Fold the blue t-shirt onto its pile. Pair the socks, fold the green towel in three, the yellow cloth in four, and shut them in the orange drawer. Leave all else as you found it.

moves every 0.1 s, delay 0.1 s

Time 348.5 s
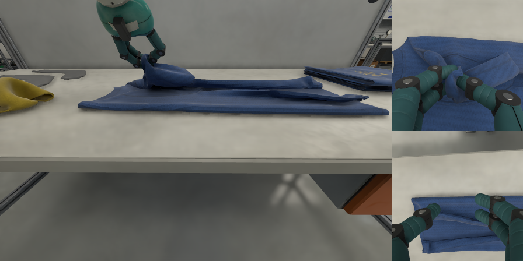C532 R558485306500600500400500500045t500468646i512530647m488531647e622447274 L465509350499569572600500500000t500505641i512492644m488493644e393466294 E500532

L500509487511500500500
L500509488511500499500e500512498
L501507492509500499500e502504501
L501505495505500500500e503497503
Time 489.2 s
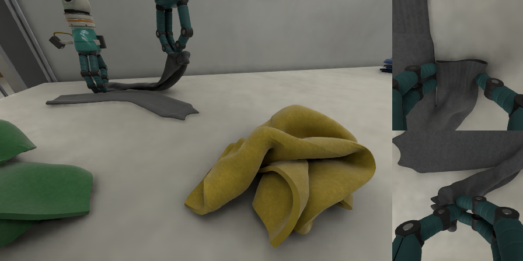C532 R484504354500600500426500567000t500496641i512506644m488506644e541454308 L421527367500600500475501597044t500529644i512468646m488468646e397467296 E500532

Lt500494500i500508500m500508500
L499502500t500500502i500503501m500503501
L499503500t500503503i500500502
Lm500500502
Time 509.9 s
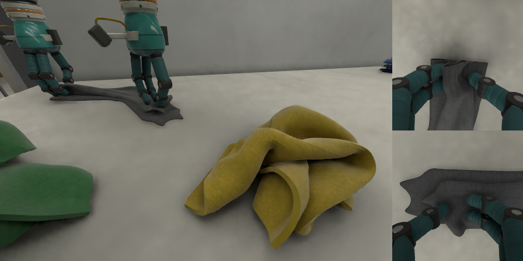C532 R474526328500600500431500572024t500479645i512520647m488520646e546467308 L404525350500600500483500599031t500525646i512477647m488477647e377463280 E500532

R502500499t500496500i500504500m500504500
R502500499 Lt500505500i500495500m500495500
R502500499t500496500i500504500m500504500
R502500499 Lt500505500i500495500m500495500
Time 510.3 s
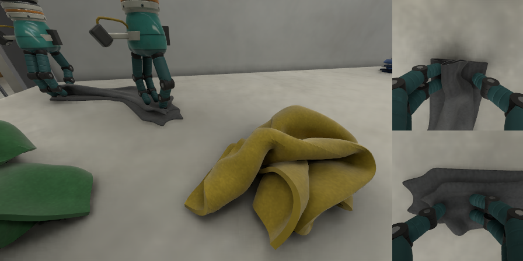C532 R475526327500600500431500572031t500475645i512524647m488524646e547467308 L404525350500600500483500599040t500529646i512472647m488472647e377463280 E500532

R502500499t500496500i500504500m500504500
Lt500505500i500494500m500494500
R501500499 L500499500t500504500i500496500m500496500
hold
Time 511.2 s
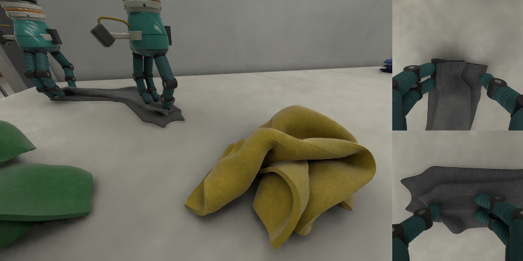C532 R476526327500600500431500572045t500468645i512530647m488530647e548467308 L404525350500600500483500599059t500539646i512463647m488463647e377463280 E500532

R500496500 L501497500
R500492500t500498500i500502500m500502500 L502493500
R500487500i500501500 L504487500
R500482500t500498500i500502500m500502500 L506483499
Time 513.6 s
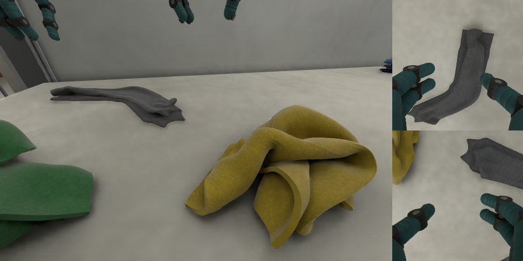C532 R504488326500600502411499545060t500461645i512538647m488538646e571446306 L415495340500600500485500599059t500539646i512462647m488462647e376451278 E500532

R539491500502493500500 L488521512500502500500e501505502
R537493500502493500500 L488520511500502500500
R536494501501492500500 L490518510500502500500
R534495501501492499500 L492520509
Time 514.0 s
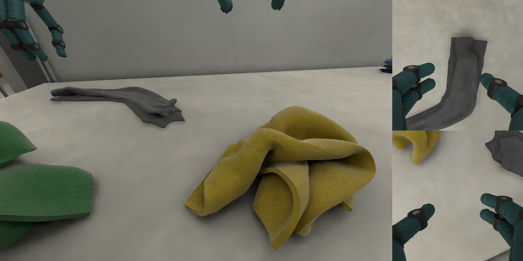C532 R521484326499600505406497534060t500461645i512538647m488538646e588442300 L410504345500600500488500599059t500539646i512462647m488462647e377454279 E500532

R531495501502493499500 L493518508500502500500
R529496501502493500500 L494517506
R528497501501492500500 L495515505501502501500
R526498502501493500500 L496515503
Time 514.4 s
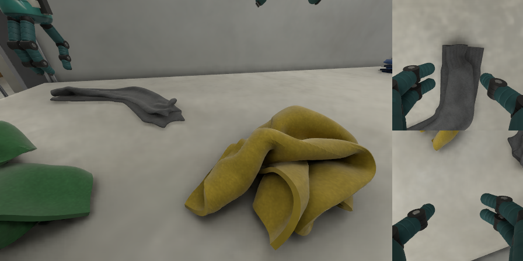C532 R534482326498600508403496523060t500461645i512538647m488538646e600442294 L407512349500600499490501600059t500539646i512462647m488462647e378458281 E500532

R523499502501493499500 L498514502500501500500
R522500501501494499500 L499514501
R520500501500495499500 L499513501
R519500502500495499500 L499512501
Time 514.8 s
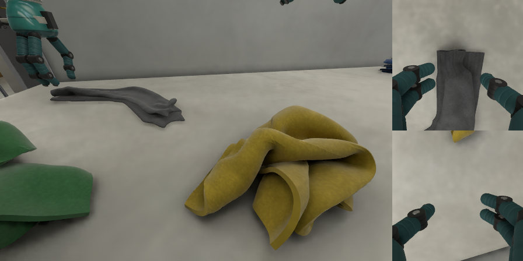C532 R545482327498600509401497513060t500461645i512538647m488538646e608443288 L406518349500600499492501600059t500539646i512462647m488462647e378461281 E500532

R518500502500494500500 L499511501
R517500501500494500500 L499511500
R515500501500495499500 L500511500
R512500501500495499500 L500510500
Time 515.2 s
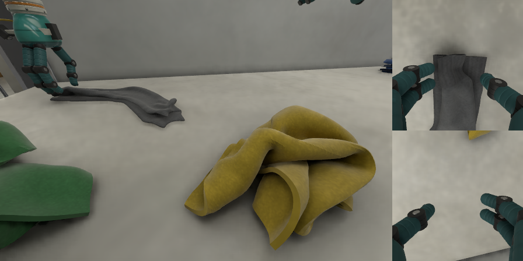C532 R552482328498600509400497504060t500461645i512538647m488538646e612444284 L405523350500600499492501600059t500539646i512462647m488462647e378463281 E500532

R506500501
R502500501500499500500
L500500500
hold
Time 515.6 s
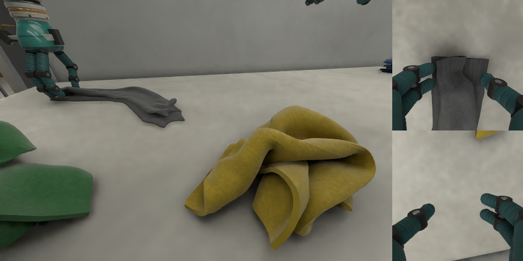C532 R555482328498600509400498500060t500461645i512538647m488538646e614444282 L405525350500600499492501600059t500539646i512462647m488462647e378464281 E500532

hold
L500501500
L500503500
L500504500
L500503500
L500503500
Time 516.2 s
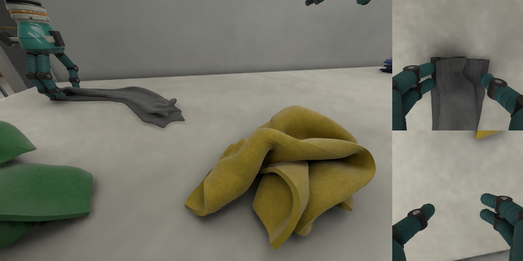C532 R555482328498600509400498501060t500461645i512538647m488538646e614444282 L405526350500600500492500600059t500539646i512462647m488462647e378464281 E500532

L500503500
L500503500
L500503500
L500503500
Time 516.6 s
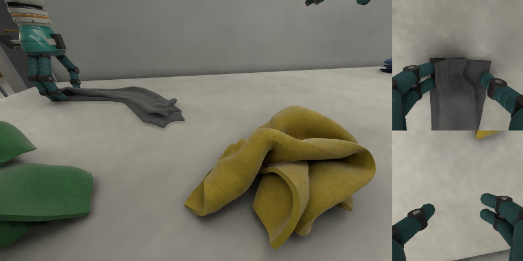C532 R555482328498600509400498501060t500461645i512538647m488538646e614444282 L405527350500600500492500600059t500539646i512462647m488462647e378465281 E500532

L500504500
hold
Lt500501500
hold
Li500499500
Lt500496500i500504500m500504500
Lt500493499i500505500m500505500
L500503500t500480496i500515498m500515498
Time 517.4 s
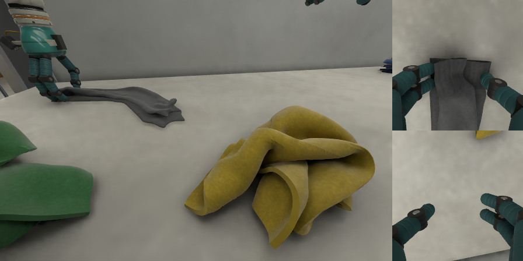C532 R555482328498600509400498501060t500461645i512538647m488538646e614444282 L405527350500600499492501600057t500537645i512464646m488463646e378465281 E500532

Lt500469490i500524494m500524494
Lt500473490i500523494m500523494
Lt500485496i500515497m500515497
L500501500t500498503i500505501m500506501
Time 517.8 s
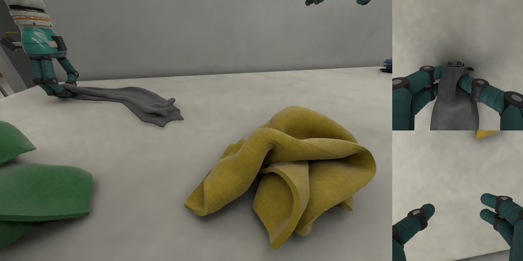C532 R555482328498600509400498501060t500461645i512538647m488538646e614444282 L405528350500600499492501600005t500508637i512486641m488486641e378465281 E500532

L499502500t500504504i500500502m500500502
Lt500504503i500499502m500500502
L500503500t500503503i500499502m500499502
Lt500504502i500498502m500498502
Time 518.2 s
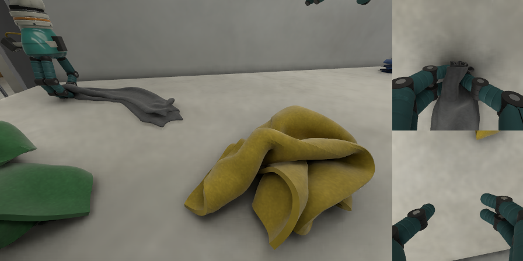C532 R555482328498600509400498501060t500461645i512538647m488538646e614444282 L405528350500600500492500600008t500512642i512487644m488487644e378465281 E500532

Lt500503502
Lt500503502m500498502
Lt500505502i500495502m500495502
L499504499t500510502i500491502m500491502
Lt500513502i500489502m500488502
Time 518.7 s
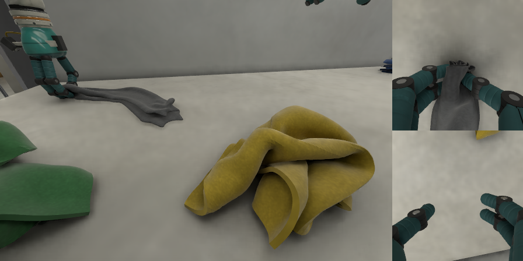C532 R555482328498600509400498501060t500461645i512538647m488538646e614444282 L405528350500600500492500600015t500516644i512483646m488484645e378465281 E500532

L499504499t500512502i500490501m500489502
L500504500t500510502i500491501m500490502
L500504500t500508501i500493500m500491501
Lt500507501i500495500
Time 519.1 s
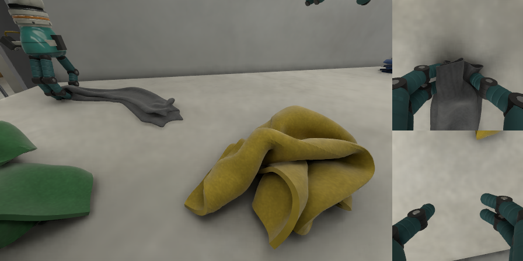C532 R555482328498600509400498501060t500461645i512538647m488538646e614444282 L405528350500600500492500600033t500526645i512474646m488476646e378465281 E500532

L500503499t500499501i500502500m500500501
Lt500490498i500508499m500508499
Lt500477492i500518495m500518495
Lt500469486i500525491m500525491
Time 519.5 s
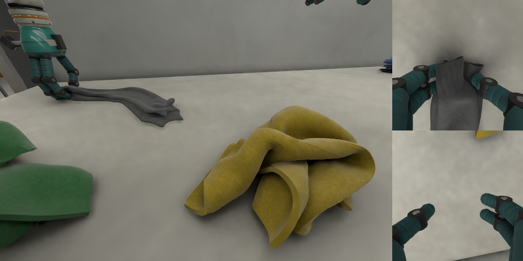C532 R555482328498600509400498501060t500461645i512538647m488538646e614444282 L405528350500600500492500600028t500522644i512477646m488478646e378465281 E500532

L500502500t500479491i500518494m500518494
L500501500t500493499i500508499m500508499
L500502500t500498502i500503501m500504501
Lt500501502i500501501m500502501
L500504500t500501502i500500501m500501501
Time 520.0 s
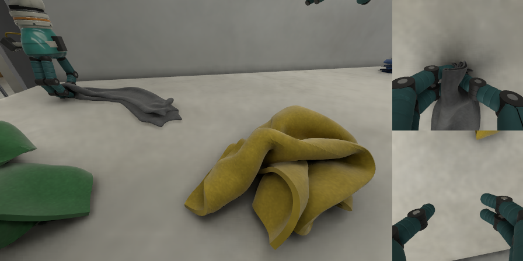C532 R555482328498600509400498501060t500461645i512538647m488538646e614444282 L405528350500600500492500600003t500509641i512488644m488489644e378465281 E500532

Lt500502501i500500501m500500501
L499504500t500502501i500499501m500499501
Lt500504502i500498501m500498502
L500503500t500506502i500495501m500495502
Lt500508503i500494502m500493502
Lt500508502i500495501m500492502
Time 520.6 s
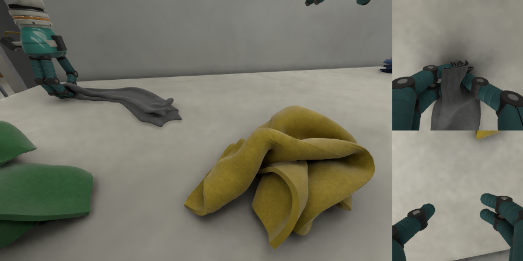C532 R555482328498600509400498501060t500461645i512538647m488538646e614444282 L405528350500600500492500600010t500514643i512485645m488488645e378465281 E500532

Lt500507502i500495501m500492502
Lt500504502i500498501m500496502
L499504499t500495499i500505499m500504499
Lt500486495i500512496m500511497
L499503500t500478490i500518493m500517493
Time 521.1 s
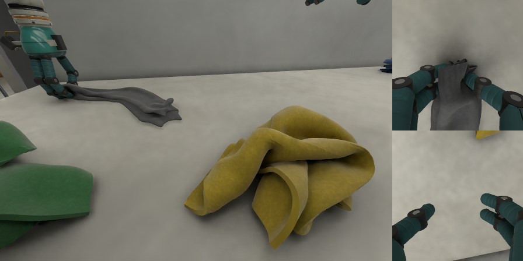C532 R555482328498600509400498501060t500461645i512538647m488538646e614444282 L405528350500600500492500600016t500517645i512483646m488484646e378465281 E500532

L500502500t500479489i500517493m500517493
L500502500t500479488i500517492m500517492
Lt500480489i500517493m500517493
L500503500i500516493m500516493
Lt500481490m500516494
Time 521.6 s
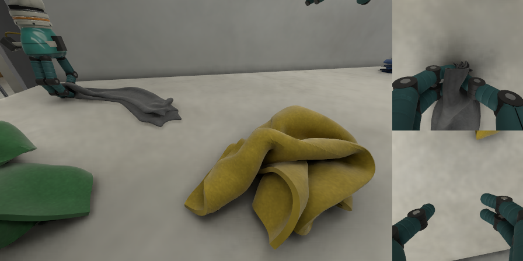C532 R555482328498600509400498501060t500461645i512538647m488538646e614444282 L405528350500600500492500600001t500509642i512490644m488491644e378465281 E500532

Lt500482490i500515493m500515494
Lt500480489i500517493m500517493
L500504500t500477486i500519491m500519491
hold
hold
L500503500
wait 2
L504493501500501502500
L509485501500501504500
R500500500 L512480502500501504500m500519491
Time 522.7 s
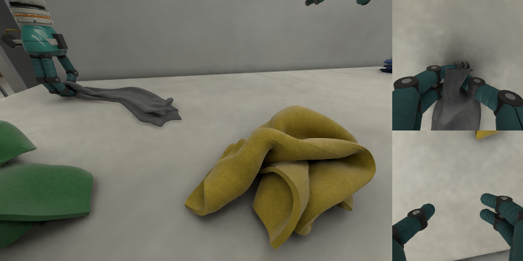C532 R555482328498600509400498501060t500461645i512538647m488538646e614444282 L406526350498600500493500600001t500509642i512491644m488491644e379465282 E500532

L513480501500501505500
L512480501500501505500
L512481501500501504500
L513482501500502504500
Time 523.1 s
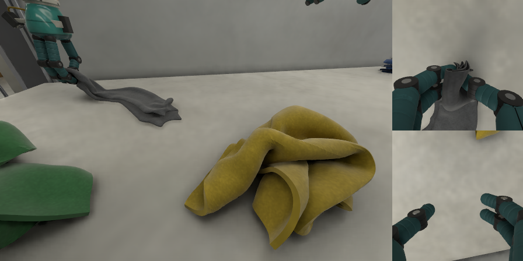C532 R555482328498600509400498501060t500461645i512538647m488538646e614444282 L412517351491600500494500600001t500509642i512491644m488491644e382462285 E500532

L514483501500502505500
L514483501501504505500
L514483500501505505500
L516484500501506504500
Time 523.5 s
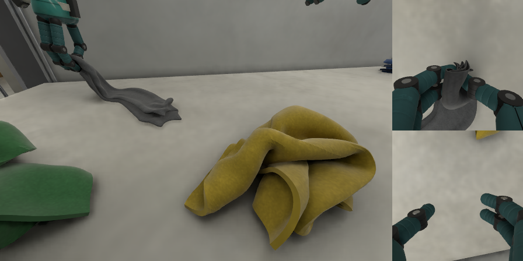C532 R555482328498600509400498501060t500461645i512538647m488538646e614444282 L417510351484599501499499600000t500509642i512491644m488491644e385458288 E500532

L517483500501507504500
L516483500500507505500
L517484499500506505500
L518484499501506504500e511486506
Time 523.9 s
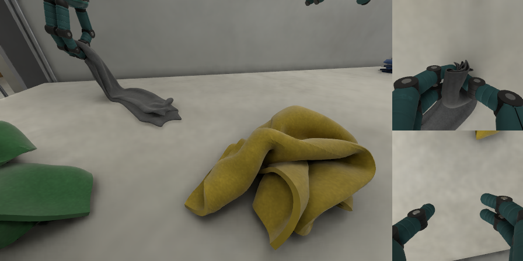C532 R555482328498600509400498501060t500461645i512538647m488538646e614444282 L424502351477597504509498600000t500509642i512491644m488491644e390455292 E500532

L518484499501507504500e511481505
L517485498501507504500e511482505
L517489497501506505500e512484505
L518489497501506505500e513481504
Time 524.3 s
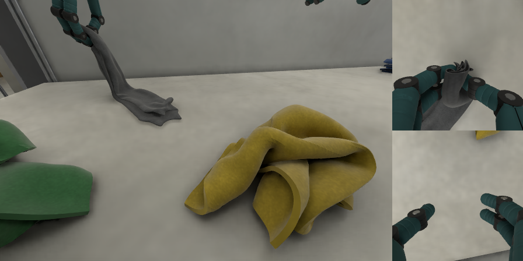C532 R555482328498600509400498501060t500461645i512538647m488538646e614444282 L432495351472596508518497598000t500509642i512491644m488492644e395448294 E500532

L518490497501507504500e513482504
L517495497500507504500e511489504
L516497496501507504500e512492505
Re500499499 L516499495502507505500e511488503
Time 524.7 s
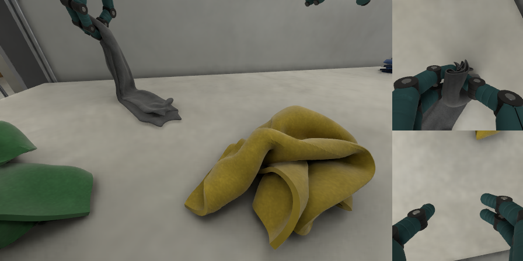C532 R555482328498600509400498501060t500461645i512538647m488538646e614444282 L439492349466593512528498596000t500509642i512491644m488492644e401442296 E500532

L516502494503507506500e511491503
L516504492503507507500i500519491e509496503
L516504491504508506500e511496504
L516507489504508506500t500476486e511494503
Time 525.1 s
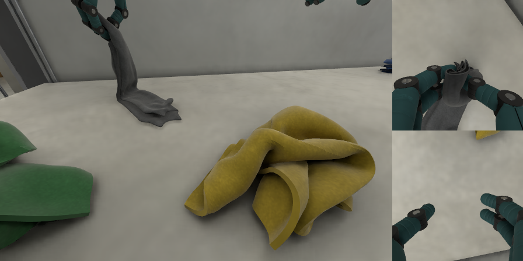C532 R555482328498600509400498501060t500461645i512538647m488538646e614444282 L446493346459589520539497592000t500509642i512491644m488492644e405438298 E500532

L515508489504507507500e513492503
L516509488503507507500e514495504
L516509488503508506500m500519491e514499505
L515511487503508506500e516495504
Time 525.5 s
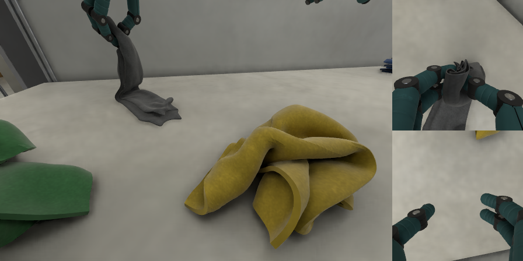C532 R555482328498600509400498501060t500461645i512538647m488538646e614444282 L454497341452582531551497586000t500508642i512491645m488492644e412436300 E500532

L515510487504507506500e519490503
L514512487504507507500i500520490e519495504
L513511488503507507500e519500505
L513511489503506506500e521497504
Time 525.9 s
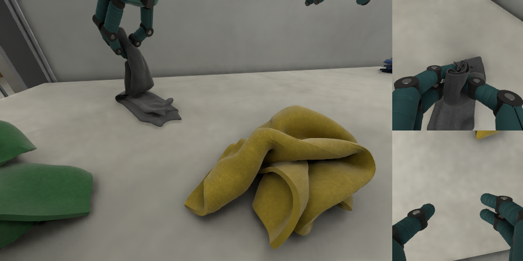C532 R555482328498600509400498501060t500461645i512538647m488538646e614444282 L459501337449576540559497580000t500509643i512491645m488492644e419433301 E500532

L513511489504505505500e523495503
L512513488504505505500e523498503
L512513488503505505500e525497502
L511513488503504505500e528496501
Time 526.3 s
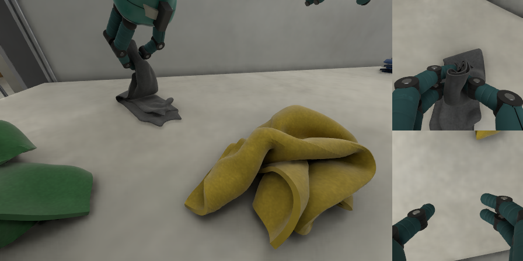C532 R555482328498600509400498501060t500461645i512538647m488538646e614444282 L465506332446569549566498575000t500509643i512491645m488492644e429432303 E500532

L511515488504504505500e527501502
L511517488504504504500e530504501
L510517488503504504500e531502499
L509516488503504505500e531506499
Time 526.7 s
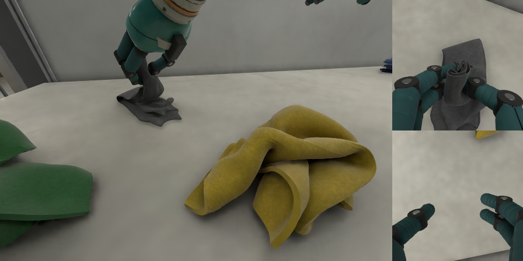C532 R555482328498600509400498501060t500461645i512538647m488538646e614444282 L470513327445562556570499571000t500509643i512491644m488492644e442432304 E500532

L508515489504504505500
L505510493
L502504498500501501500
hold
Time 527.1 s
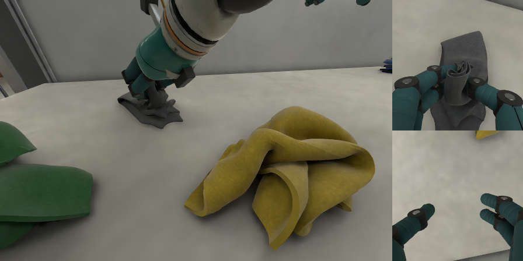C532 R555482328498600509400498501060t500461645i512538647m488538646e614444282 L472518324444556561573500568000t500509643i512491644m488492644e452436304 E500532

hold
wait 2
L504501495503500502500e516498496
L508501491506500505500e533495491
L509501490507500506500e540496487
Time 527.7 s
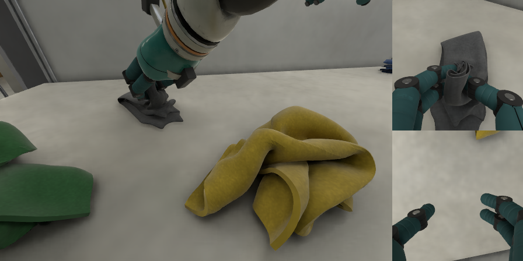C532 R555482328498600509400498501060t500461645i512538647m488538646e614444282 L474518322443553562574500568000t500509643i512491644m488492644e460435302 E500532

L508501491507500506500e537500487
L506502492507500506500e531504489
L505501494506500506500t500477487i500518492m500517492e527504489
L503501496503500504500t500480489i500516493m500515493e517501492
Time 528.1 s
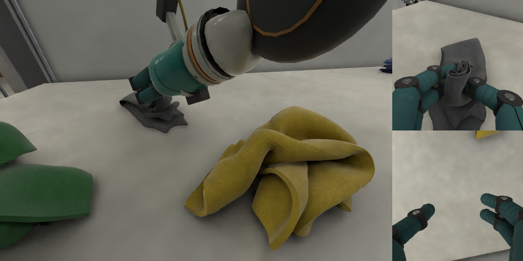C532 R555482328498600509400498501060t500461645i512538647m488538646e614444282 L477519319438540567574499568000t500509643i512491644m488492644e474436297 E500532

L502499498t500481490i500515494m500514494e507499496
L501499499t500487494i500510496m500510496e500500500
L501500499t500499499i500500499m500499500e499501501
L501501499t500507502i500494501m500493502
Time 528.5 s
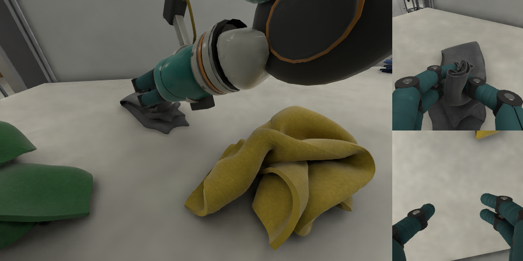C532 R555482328498600509400498501060t500461645i512538647m488538646e614444282 L478518318437538568573500568001t500509643i512491645m488491645e475436296 E500532

L501500499500500499500t500509502i500492501m500492501
L501500498499500499500t500511502i500490501m500490501
Lt500507501i500494501m500494501
L501500499t500505500i500495500m500494500
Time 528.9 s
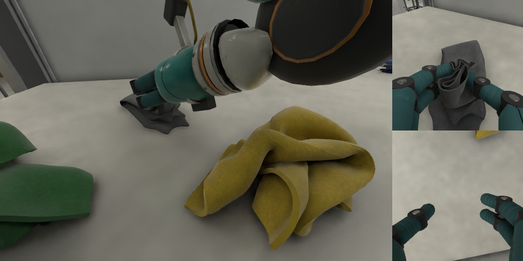C532 R555482328498600509400498501060t500461645i512538647m488538646e614444282 L478518318437539568573500568018t500518645i512483646m488483646e475436296 E500532

Lt500504500i500496500m500496500
L501499499t500504500i500495500m500495500
L500499500499500499500t500504500m500496500
L500499500t500504500i500495500m500495500
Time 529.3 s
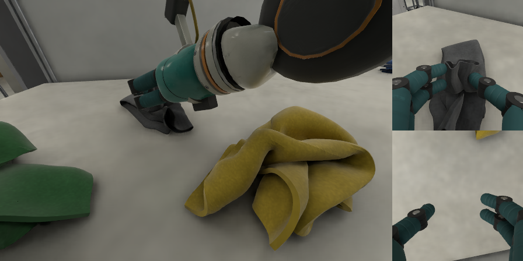C532 R555482328498600509400498501060t500461645i512538647m488538646e614444282 L478518317437539568573500568030t500524646i512477646m488477647e475436296 E500532

Lt500504500
Lt500505500i500495500m500495500
L501499500
Lt500505500i500495500m500495500
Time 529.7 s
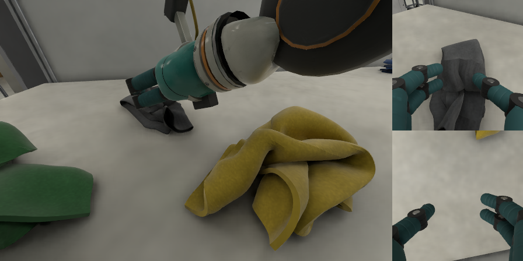C532 R555482328498600509400498501060t500461645i512538647m488538646e614444282 L478518317438540567574500568040t500529646i512472647m488472647e474435296 E500532

L500498500499500499500
L499494500495500496500t500503500i500496500m500497500
L499489500492500492500t500503500i500497500m500497500
L499485500490500491500t500502500
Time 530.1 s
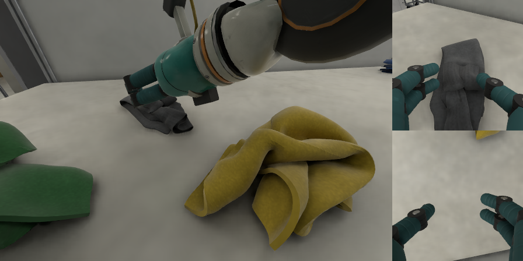C532 R555482328498600509400498501060t500461645i512538647m488538646e614444282 L478516317440546565573500568050t500534646i512467647m488467647e469430297 E500532

L498481500490500491500t500502500i500498500m500498500
L498479501490500491500
L497480501489500491500m500498500
L495481501489501491500t500501500i500499500
